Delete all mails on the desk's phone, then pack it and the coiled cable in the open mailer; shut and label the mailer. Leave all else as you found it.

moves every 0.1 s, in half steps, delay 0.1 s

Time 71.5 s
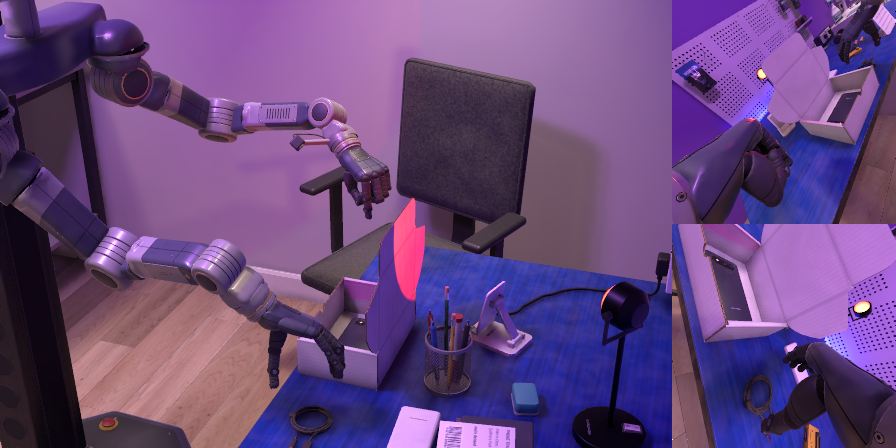C526 R480726556510595471597497525088t515496625i521598625m504599626r487599621l472599605e394694609 L510704674517595474448531579000t521456580i517452624m506457574r490460566l478461559e426678749

R503556482e500500490
R498542492
R498528500
R498514500
hold
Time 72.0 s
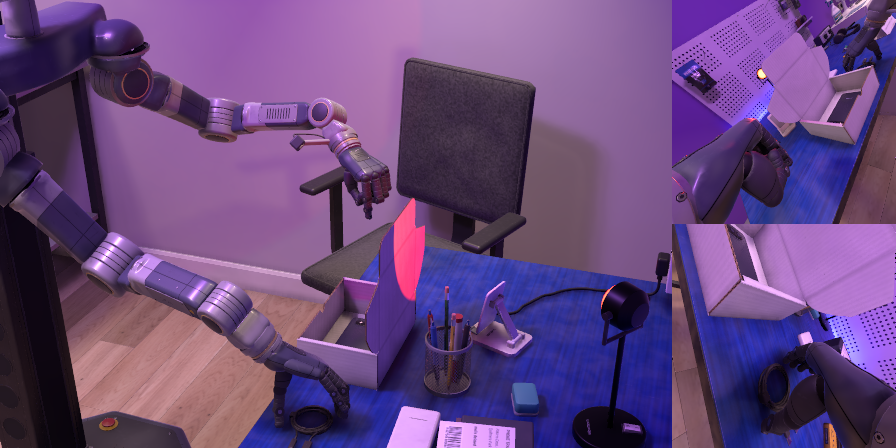C526 R481739553510595471597497525088t515496625i521598625m504599626r487599621l472599605e393695607 L510704673517595474448531579000t521456580i517452624m506457574r490460566l478461559e426678749

hold
hold
Rt500508500i500491500m500492500r500491500l500495502
Rt500511500i500488500m500489500r500487500l500492503
Rt500511500i500488500m500489500r500488500l500493503 L498500500
Rt500511500i500489500m500488500r500489500l500489502
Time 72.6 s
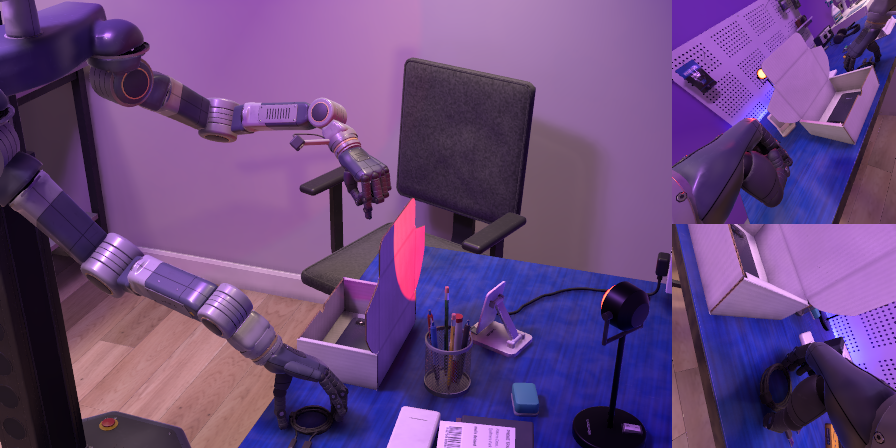C526 R481739553510595471597497525068t515504625i521587625m504588626r488587621l472592608e393695607 L510704673517595474448531580000t521456580i517452624m506457574r490460566l478461559e426678749

Rt500501500i500499500m500495500r500495500
Rt500503500i500499500m500501500r500497500
Rt501510500i500496500m500500499
R496496500t501518500i499492500m500498499
R498488500t501518499i499491499m500495499
R498474500t501518499i499489500m500494500r500499500l500499500
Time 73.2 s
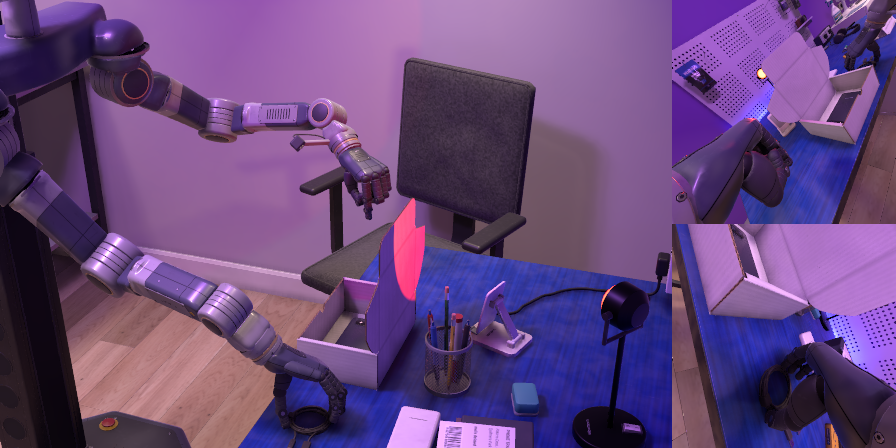C526 R481739553510595471597497525065t515507625i521586625m504587625r488581621l472583609e393695607 L510704673517595474448531579000t521456580i517452624m506457574r490460566l478461559e426678749

R500458504
R502444510t500516499i500488500
R505426516
R507414522e523476515
R510416539500496500500
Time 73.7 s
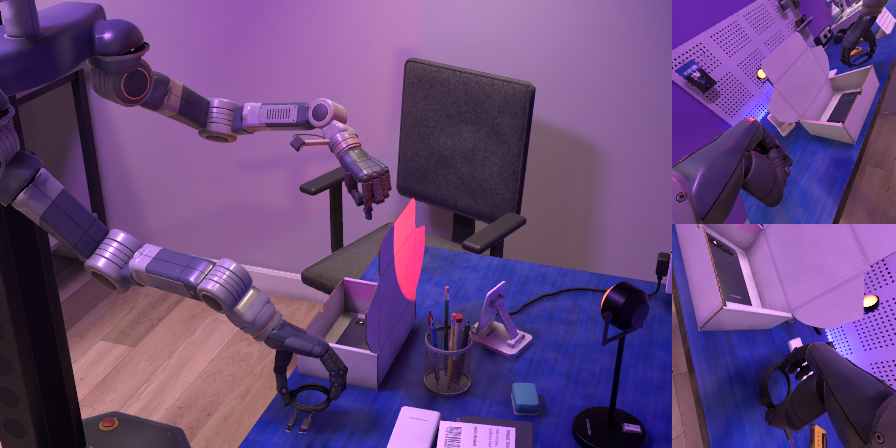C526 R482724556511595471597497525064t515507625i521586626m504587626r488581621l472582609e396692610 L510704673517595474448531579000t521456580i517452624m506457574r490460566l478461559e426678749

R518430555500492500500
R523458571500488500500
R528484583500484500500
R530500589500484500500
R530502589500484500500e503490528
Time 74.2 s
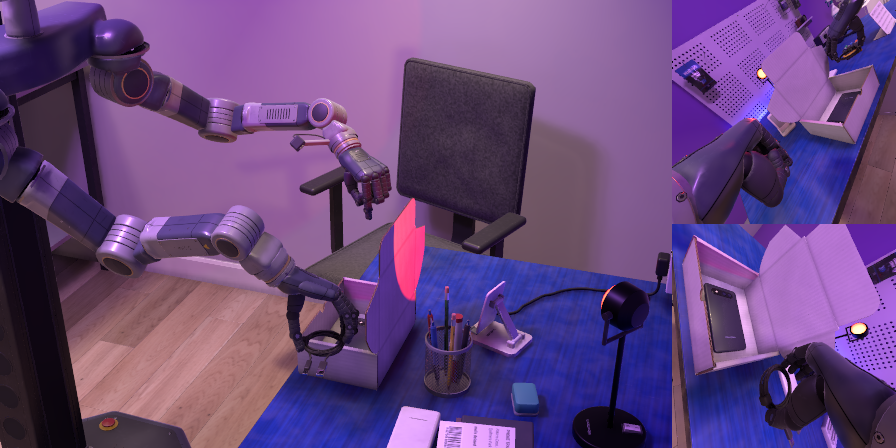C526 R489712574513595472594497535064t515507625i521586626m504586626r488581621l472582609e398689616 L510704674517595474448531579000t521456580i517452624m506457574r490460566l478461559e426678749

R528502591500482500500e505488528
R530500591500482500500e505488524
R530502589502482500500e507486520
R528500585502484498500e509484518
R523500569500486498500
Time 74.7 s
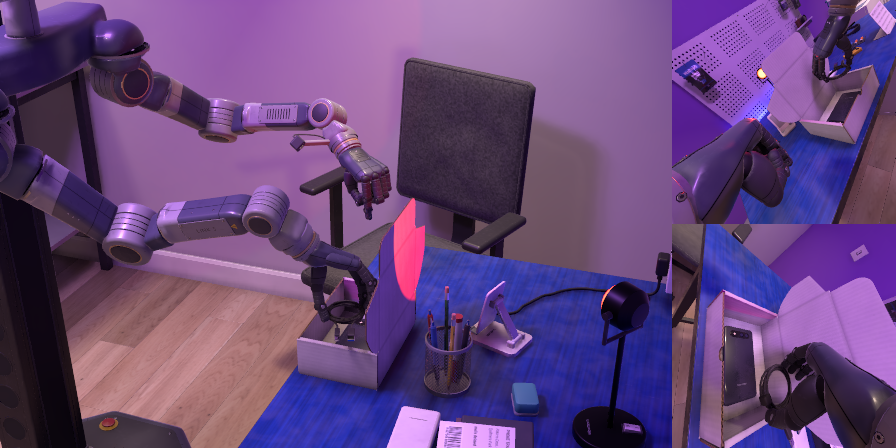C526 R499713599517595475587497550064t515507625i521586626m504587626r488581621l472582609e400685623 L510704674517595474448531579000t521456580i517452624m506457574r490460566l478461559e426678749

R514500551500490500500
R505500526
hold
R498498498
hold
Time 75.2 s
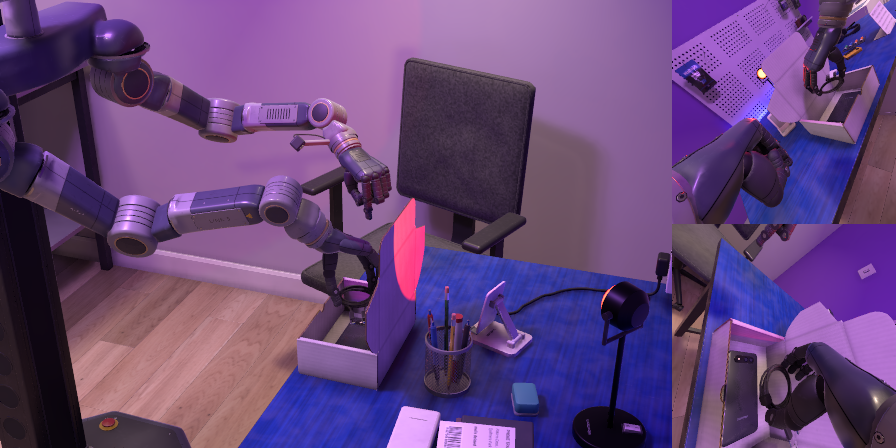C526 R502713609519595476584498555064t515507625i521586626m504587626r488581621l472582609e401684624 L510704673517595474448531579000t521456580i517452624m506457574r490460566l478461559e426678749

R498504498
R498540498
R498580498
R498588498
R498574498500500498500
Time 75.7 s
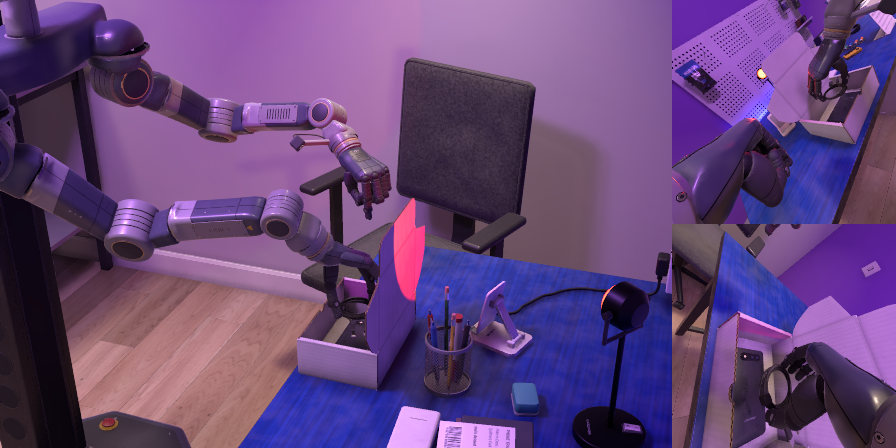C526 R502725609518595476584498555064t515507625i521586626m504587626r488581621l472582609e398687622 L510704674517595474448531579000t521456580i517452624m506457574r490460566l478461559e426678749

R498554498
R498536500
R498514500
R496502500
hold
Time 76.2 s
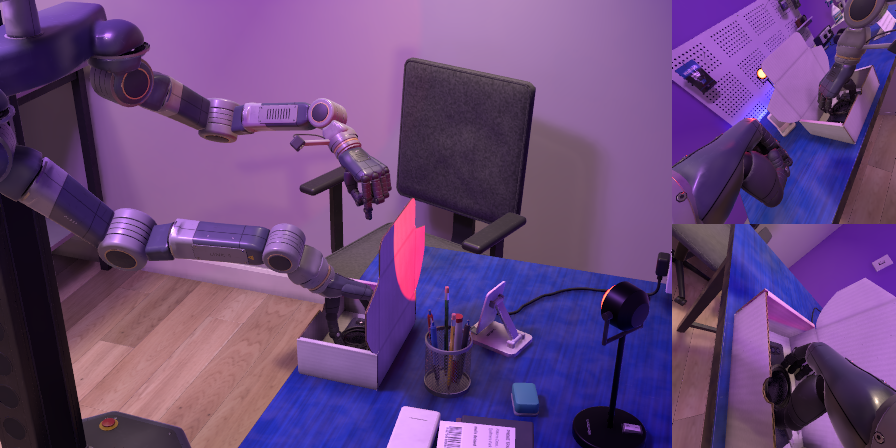C526 R502736608519595476584497555064t515507625i521586626m504587626r488581621l472582609e397689621 L510704674517595474448531579000t521456580i517452624m506457574r490460566l478461559e426678749

hold
Rt501512499i499491499m501495499
Rt500504500i500497500m500498500
Rt500499500i500501500m500501500r500501500l500501500
Rt500499500i500503500m500503500r500503500l500503500
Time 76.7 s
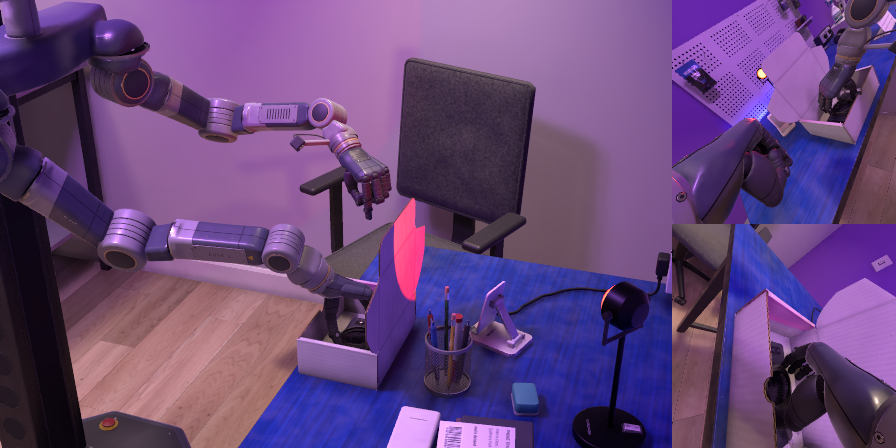C526 R502736609519595476584497555066t515505624i521587625m504587626r488581621l472582609e397689621 L510704673517595474448531579000t521456580i517452624m506457574r490460566l478461559e426678749

Rt500498500i500504500m500504500r500504500l500503500
Rt500496500i500504500m500505500r500505500l500505500
Rt500494500i500506500m500507500r500513500l501510498
Rt500495500m500505500
Rl500506498
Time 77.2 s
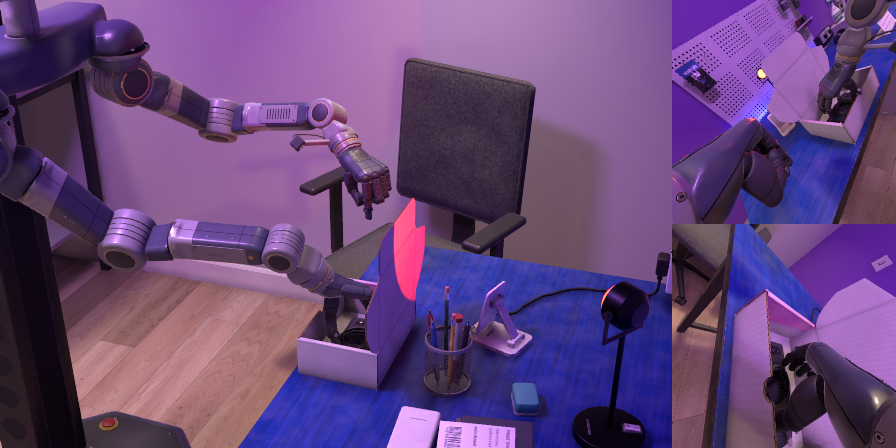C526 R502736609519595476584497555081t515499624i521595625m504595626r487595622l473594607e397689621 L510704673517595474448531579000t521456580i517452624m506457574r490460566l478461559e426678749

Rl500503499
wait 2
R498498498
R498490498
R498480500e506490506
R498458500e508488510
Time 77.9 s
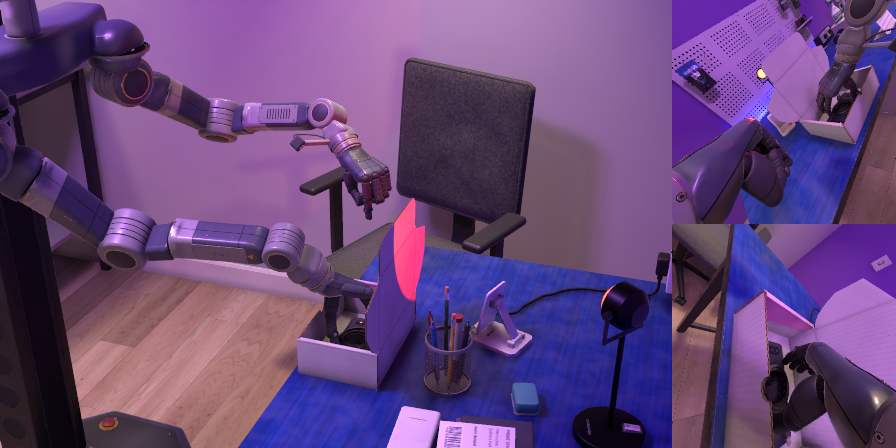C526 R502734608519595476584497555082t515498624i521595625m504595626r487596622l472596607e397689621 L510704673517595474448531579000t521456580i517452624m506457574r490460566l478461559e426678749

R498438500e512486509
R496432498e514484507
R496432498
R492422500504506496500
R486416501508514492500
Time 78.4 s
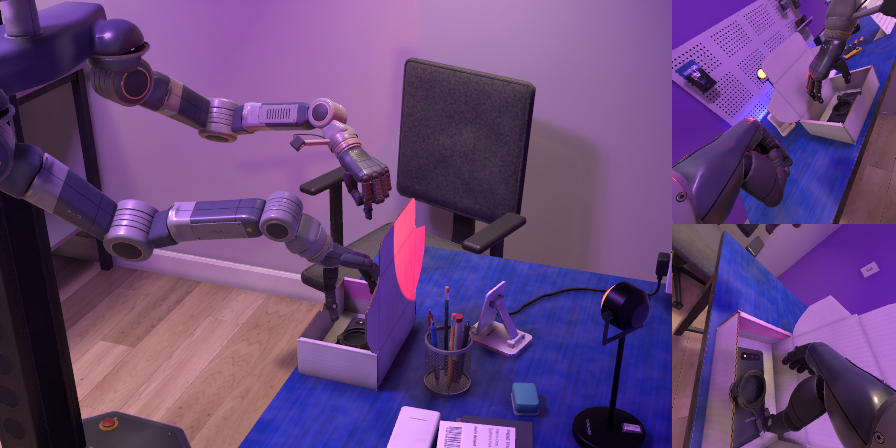C526 R502715609520595477585495553082t515498624i521595625m504595626r487596622l472596606e399686624 L510704673517595474448531579000t521456580i517452624m506457574r490460566l478461559e426678749

R478428503512524491500
R474450503515528489500
R474466501515530487500
R474472501517530487500e471516527
R474474503517530487500e471514529
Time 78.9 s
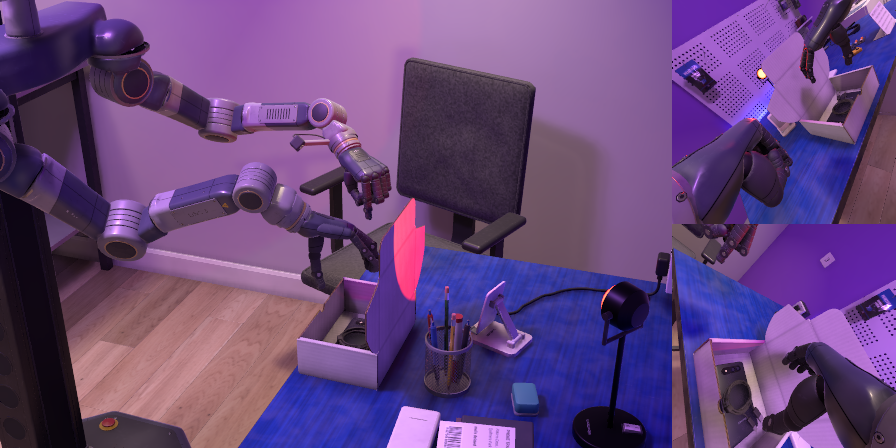C526 R496702610526595484594479528082t515498624i521595625m504595626r488596622l472596606e392689631 L510704673517595474448531579000t521456580i517452624m506457574r490460566l478461559e426678749

R474474503515530487500
R474476503515530487500
R474474503517532487500
R474472501517532487500
R478466501515530489500 L494498494
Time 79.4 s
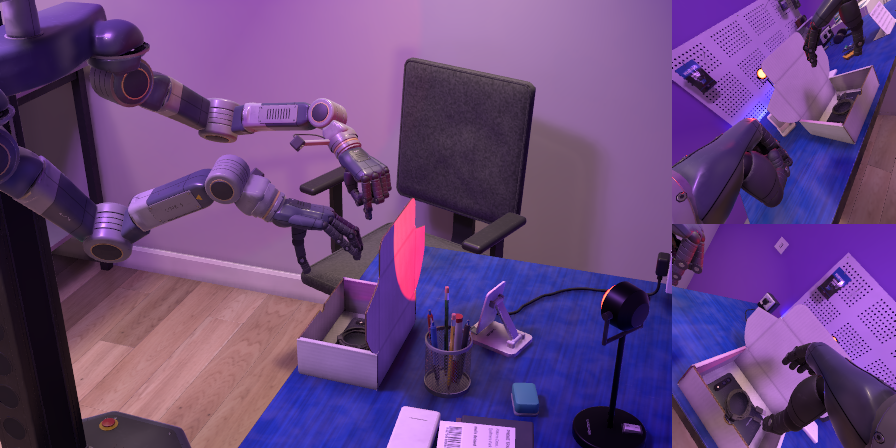C526 R490695611535593489593465496082t515498624i521595625m504595626r488596622l472596606e383693637 L510704673517595474448531579000t521456580i517452624m506457574r490460566l478461559e426678749

R490450498513526489500 L485504467
R504434494510520490500 L475512437e509506486
R514436491506512494500 L471516425e511508480
R517448489 L473514429e511508478
R510472492 L482508457e507506486
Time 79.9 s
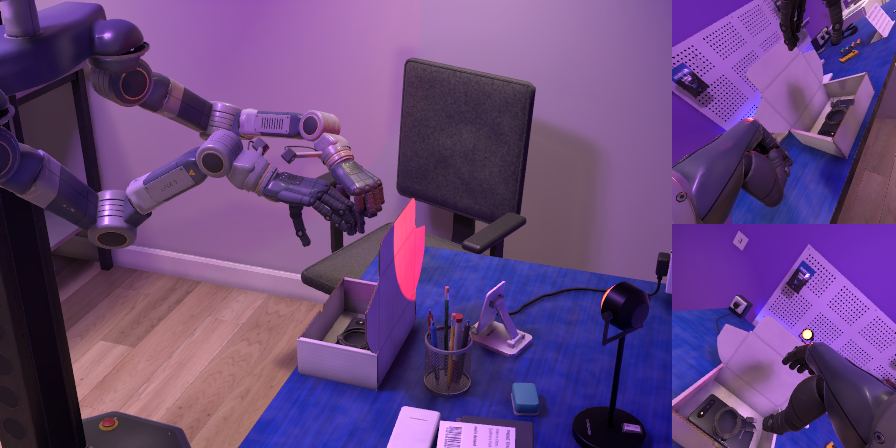C526 R492680610540591491589459478082t515498624i521595625m504595626r488596622l472596606e388687641 L505707659517595474448531580000t521456580i517452624m506457574r490460566l478461559e428680745

R502490498 L491502486e502502496
hold
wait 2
L498498498
hold
R496500498 L498498498
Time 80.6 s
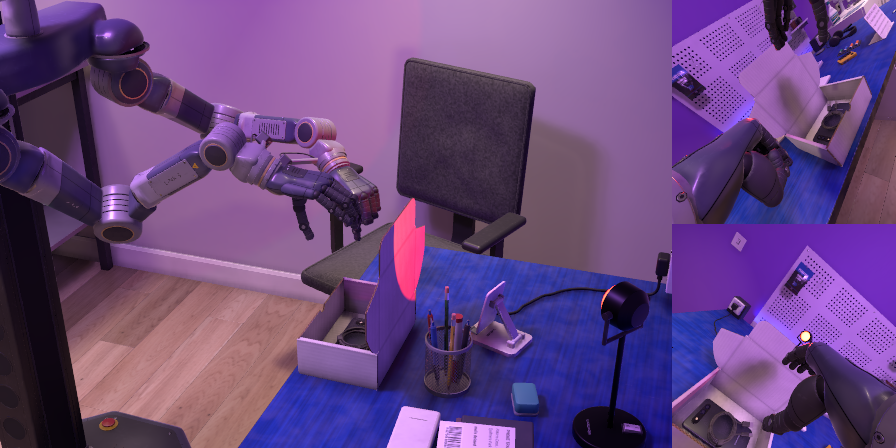C526 R492679609540591491589459479082t515498624i521595625m504595626r488596622l472596606e389686641 L504708657517595474448531579000t521456580i517452624m506457574r490460566l478461559e428680745

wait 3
Lt502498501i499494502m500500501
Lt514486507i498468504m500501515r500501506l500500502
Lt526472508i501437496m498471545r499494531l499500515
Lt530461502i506420477m498418543r495453553l492476541
Lt522458490i510438470m499399513r494401528l483435536
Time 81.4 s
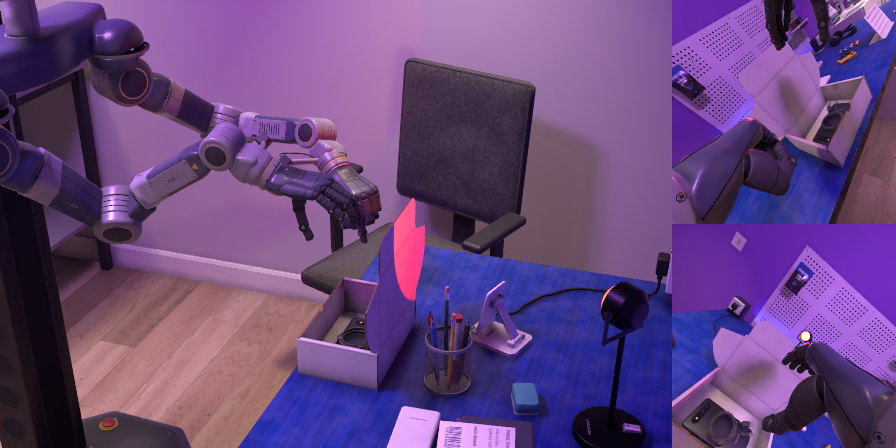C526 R492679609540591491589459479082t515498624i521595625m504595626r488596622l472596606e388686641 L504708657517595474448531579000t541436590i516405627m504445610r488459588l477462570e428680745

Lt510466482i509469478m501425485r495410502l481422510
Lt498479485i505491491r495449482l489442485
Lt497492494i502495495m500490491l498476484
Lt497497498m500494494r499492492l501491492
Rt505502501i500503499 Lt499500501i501496496r499493493
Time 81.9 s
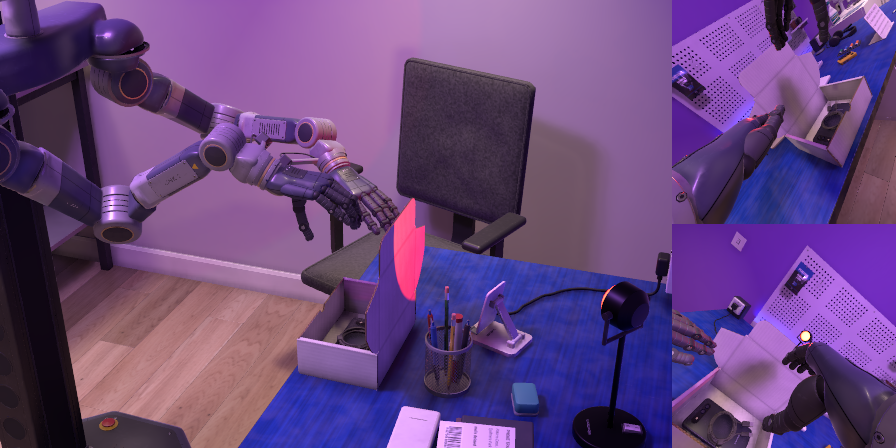C526 R492679609540591491589459479082t515498624i521595625m504595626r488596622l472596606e388686641 L504708657517595474448531579025t556396574i526360601m504351606r483362604l460380588e428680745

Rt532521500i501514496m500510500r500504500 Li501497496m500497497
Rt554548487i502528489m500527497r499516497l497505498 Li501497496
Rt551571468i504537480m500547484r497528492l493513493 Li500499498
Rt517579454i504531479m501540482r496536483l490520486 Ll500500499
Rt487562460m501524485r497526485l491518485
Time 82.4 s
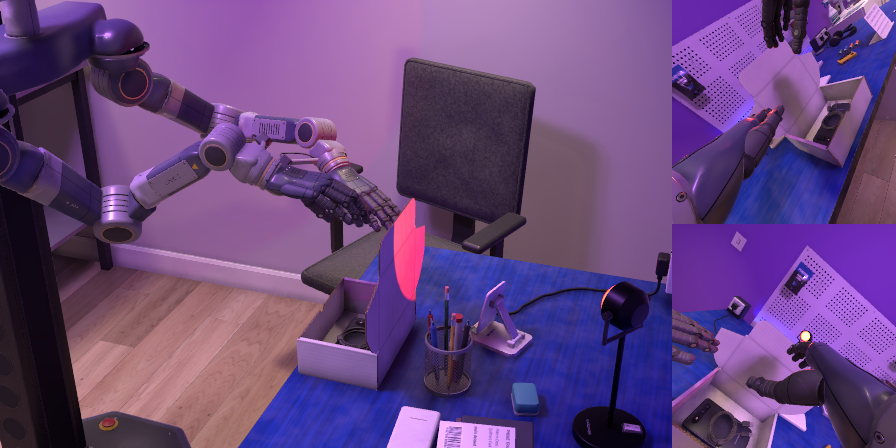C526 R492679609540591491589459479061t576556605i524629610m504634617r486619617l468605602e388686641 L504708657517595474448531579029t555396574i527356596m504347602r482355597l460377585e428680745

Rm500510491r498514490l494514486 Ll501500500
Rt490511493i501504495m500507493r499509492 Ll500500501
Rt493503501r499507493 Ll500500501
R506500496t496501501
R520504493t497501500i500501499 Ll500499499
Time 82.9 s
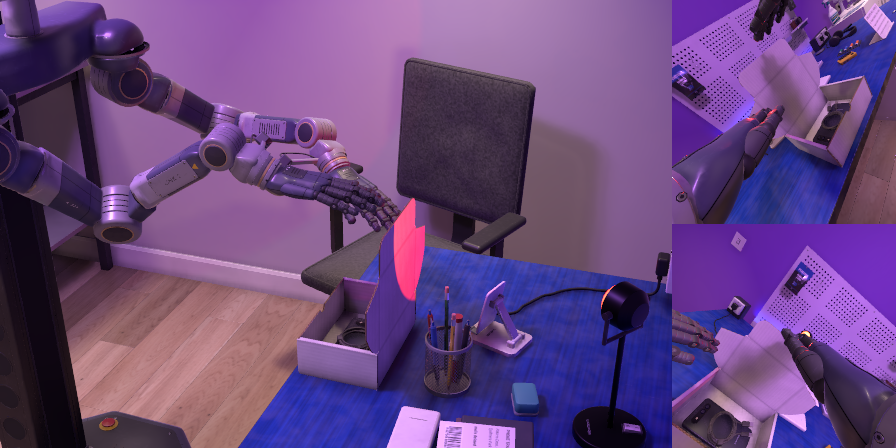C526 R492679609540591491589459479030t558603575i527643597m504653602r483644599l460621588e389686641 L504708657517595474448531579029t555396574i527356596m504347602r482355597l460377585e428680745

R534506492l500502497 L497498486l500499498
R547506490 L494500462
R553506486e535472490 L489502433
R553508484 L484502413l500499499
R547508486 L488502409
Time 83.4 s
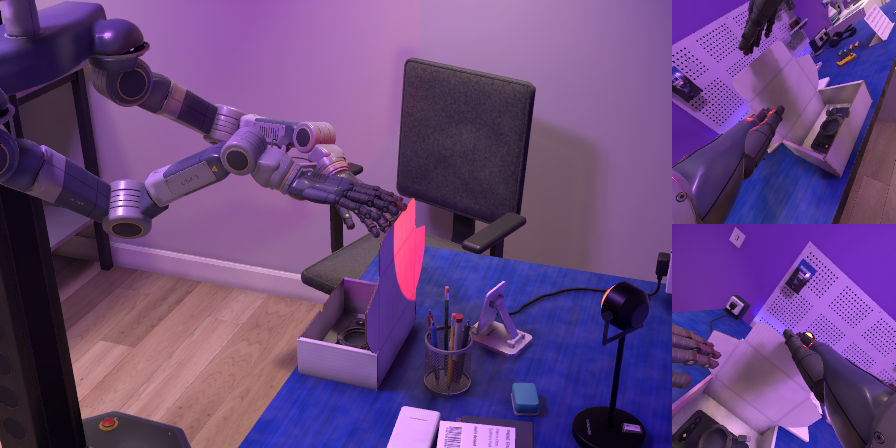C526 R505681607539592491589460479030t556604574i527643597m504653602r482645597l461620588e397680638 L503708647517595474448531580029t555396574i527356596m504347602r482355597l461378586e433680738

R535506490 L498504418e538494450
R514508497 L507504438l499499498e532492459
R492520502 L510504460e521494469
R470524509 L507500480e511496482
R455518514500500496500 Ll500499499
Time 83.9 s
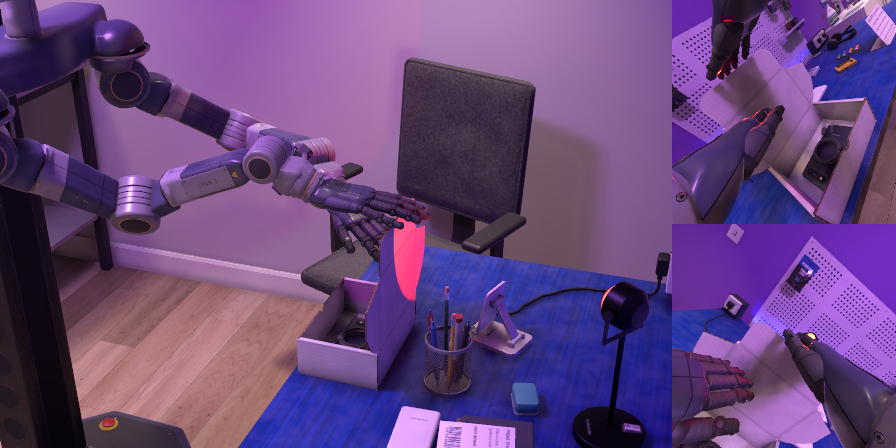C526 R508685606540591491589459479030t556604574i527643597m504653602r482645597l461621588e397681637 L504710629517595474448531580029t555396574i527356596m504347602r482355597l460378586e440679729

R453518514498500494500l499502497 L498498498
R461520510498500492500l499502497 Ll500498498
R472524509498500490500 L500500498500498500500l500498498
R476530507499500488500
R478536505499500486500l499500498 L496514508r498499498
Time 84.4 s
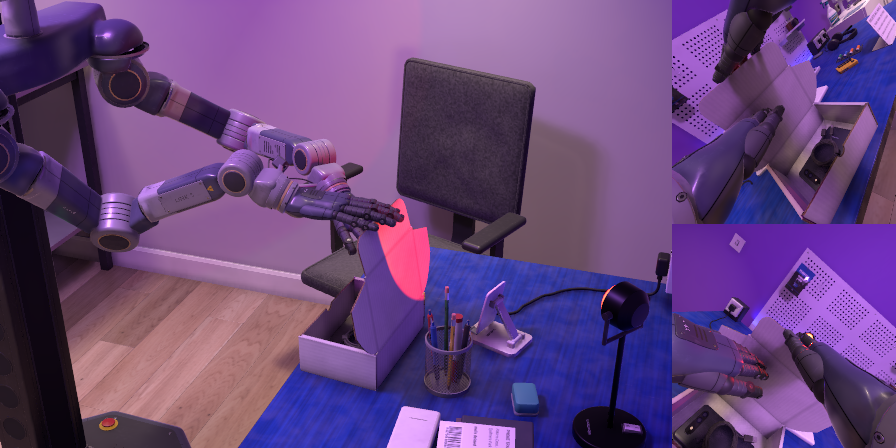C526 R500690609549586488584449481030t556604574i527643597m504653602r482645597l461624584e384692637 L504710629517595474447531579029t555396574i527356596m504347602r484356599l460376584e440679728

R484542503499500486500l499497502 L491540526
R490550500499502488500l498498500 L486564539r498499498l500501501
R494558498500502490500l498496502 L484578547r500499500e455534526
R496568496504500496500l498496502 L484582547r500500501l500501501e455530524
R498572494l498496502 L486576543
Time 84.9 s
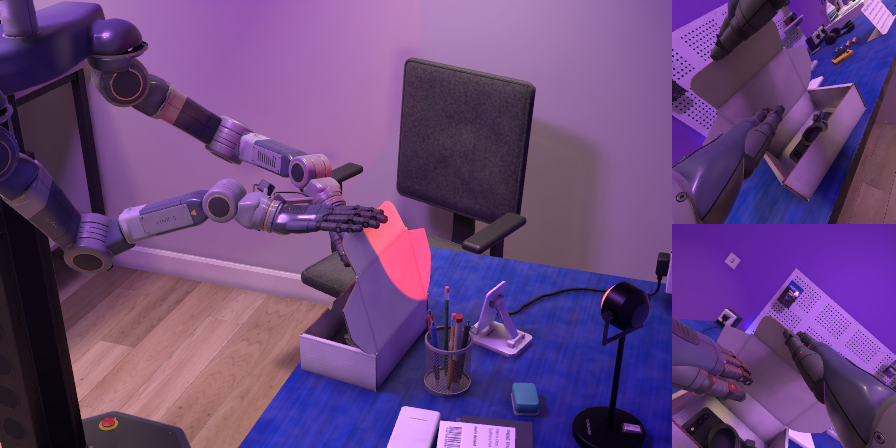C526 R497696611562577484575436484032t556604574i527646593m504654601r482646596l461626581e373700634 L501724639518595474447531579029t555396574i527356596m504347602r482354596l460377585e430687734

R496562490509502514500i500497504l498495504 L491564532r500501500
R489532487511502527500i499496504r500498502l498499502 L495546514r501500500
R480514491510500537500i499497504l499499502e531478513 L496524504
R478510497512500541500i499497504r500499501l499499502
R478510499512502541500l500499502 Lr499502502
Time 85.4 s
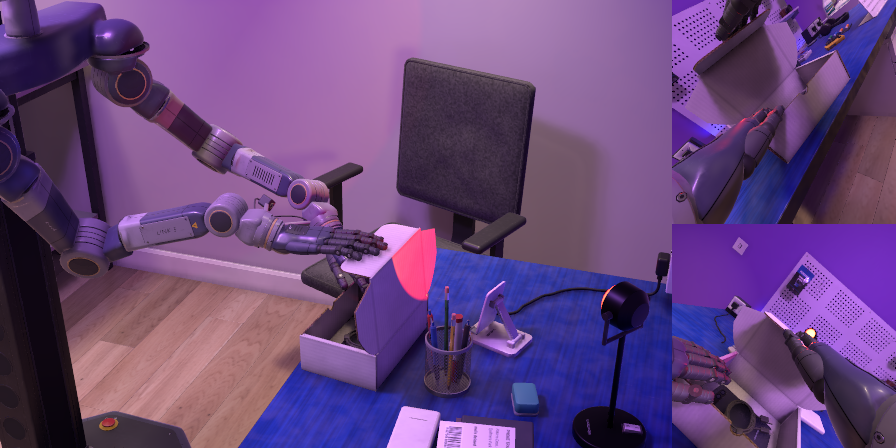C526 R494705610547587488585451481032t556604574i528645595m505656599r483647595l459623583e377698636 L499737645518595474447532579029t555396574i527356596m504347602r483353595l460377585e425691735

R478510501510502539500r499498503l501500501 Lr499503503
R480512501509502532500i499498502
R482516499507502526500m498495506r498496505 Lr499503503
R486518497505500518500i500501499m498492510r498495506
R490518498i500502498m498490513r498495506 Lr499503503
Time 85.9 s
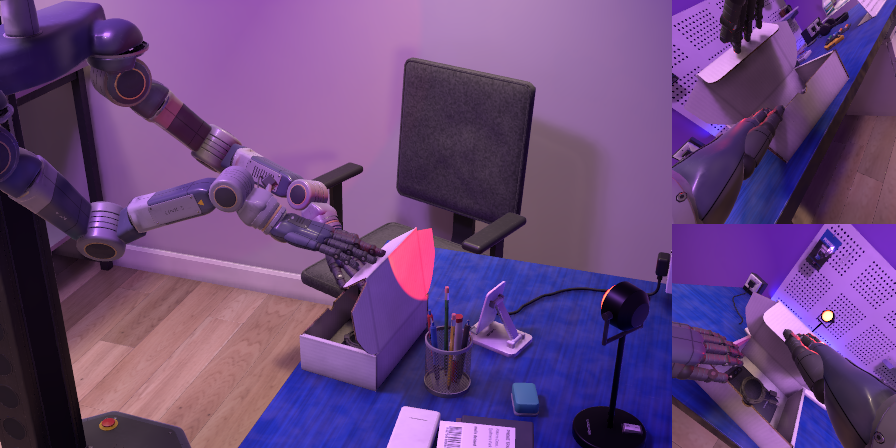C526 R489705612526596493594473478032t556604574i526641599m505660593r482648594l460623585e382693638 L499737645518595474448531579029t555396574i527356596m504347602r483354596l460377585e425691735

R492498496m498489514r499495506 L498492498r499503503
R492468496504502508500m499489512r500496505 L498478498r499503504
R492460496m499491509r501499501 L498474500r499503504
R492478498m498494506r501502498 L498484500r500499500
Rr501503497 Lr500498498
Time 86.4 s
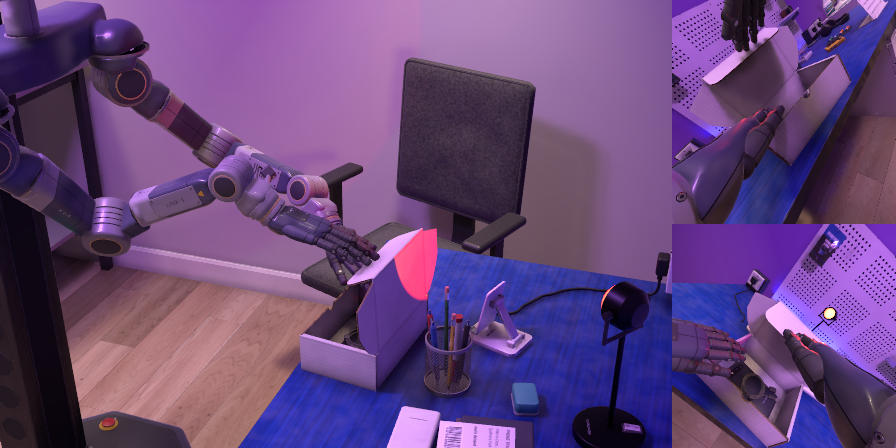C526 R487700612523597495595477478028t556604574i526643597m505650605r482643600l460623585e384691639 L499734645517595474447531579029t555396574i527356596m504347602r482357600l460377585e425690736

Rm498498503
R498502496m498498502r500501498
R494478494502502502500r500502498 L502488508
R488436491506502500500 L507468522
R483418483516502499500m498499501r500501498e533462516 L509456530494498508500
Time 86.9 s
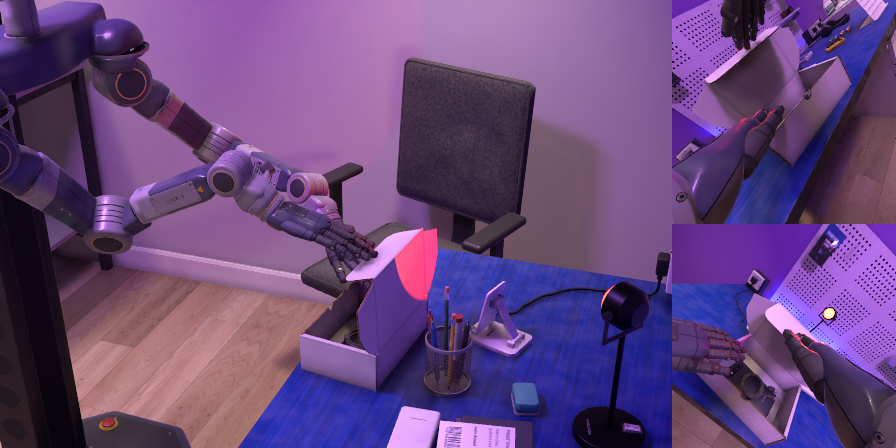C526 R486694611522597496595477477027t556604574i526643597m504649607r482645598l460623585e387688640 L500731647517595474447531579029t555396574i527356596m504347602r482355598l460377585e425689737

R481436475528504497500m500503497r500502498e534464512 L507456526485494517500
R481460471534506496500m501504495e528474503 L503462516479492523500e504490510
R483476469536506496500m501504496r500501498 L500470508477490525500
R483484467536506496500r500502498 L498476506477490527500
R483486469536506496500 L498480506479490527500
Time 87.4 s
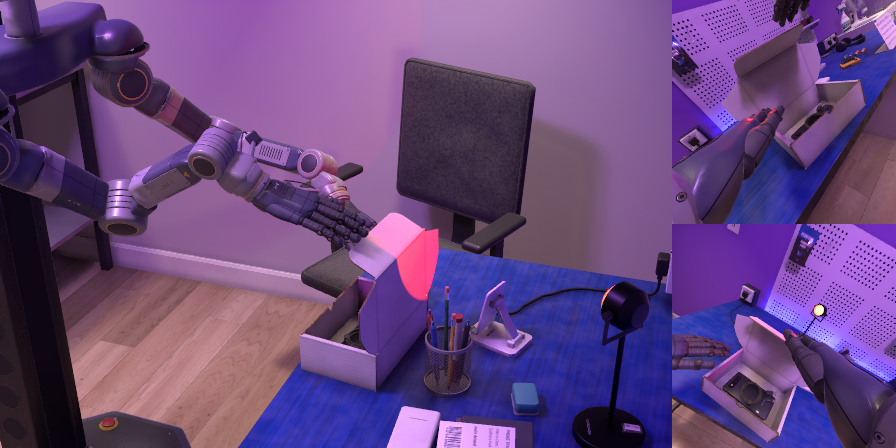C526 R483683605526594521593482467030t556604574i526643597m504653602r483644599l460623585e394682641 L501722651502591459436533570029t555396574i527356596m504347602r482355598l460377585e425687740

R483488469536506496500r500501498 L498480504479490525500
R485488471536506494500r500502498 L498480504477490525500
R485490469536506494500 L498482504477490525500
R483490469536506496500r500501498 L498480504479490525500
R483490469536506496500r500502498e525476489 L496480504479490527500e500500500
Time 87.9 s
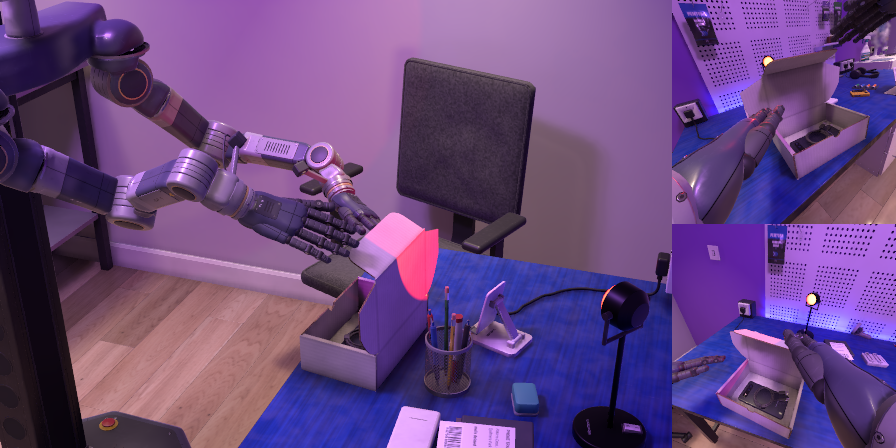C526 R479680598534578553589491456030t556604574i526643597m504653602r483645598l460623585e399678638 L501716651484578439421528555029t555396574i527356596m504347602r482355598l460377585e423690739

R485492469536506496500 L496482504477492527500
R487494471536506496500 L496482504477492525500
R491496470536506496500 L496482502479490525500
R494498466536506496500 L496480504479490525500
R494498466536506494500 L496480504479490525500
